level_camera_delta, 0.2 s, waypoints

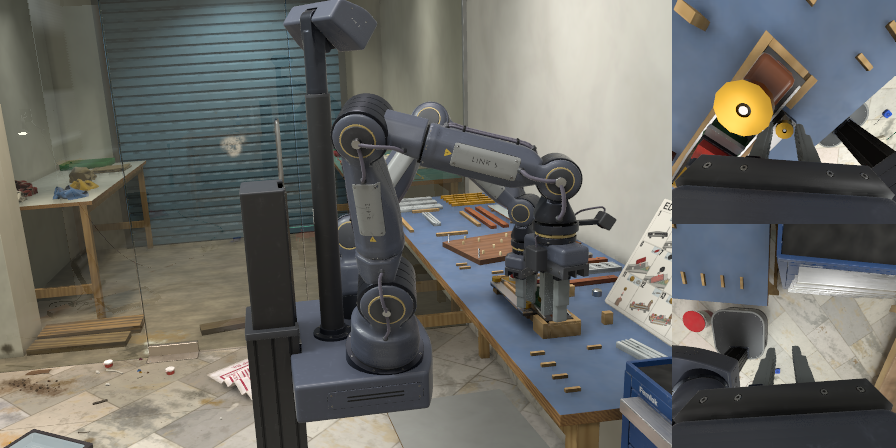R 333 410 984, 0 100 0, 27 0 -96, 23. L 423 572 1447, 1 100 0, -74 0 -67, 31. Base. Camera 1499, -1 24 97, 100 6 0

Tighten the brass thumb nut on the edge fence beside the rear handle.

R500500500500500500500 L500500500500442500508 B500500500
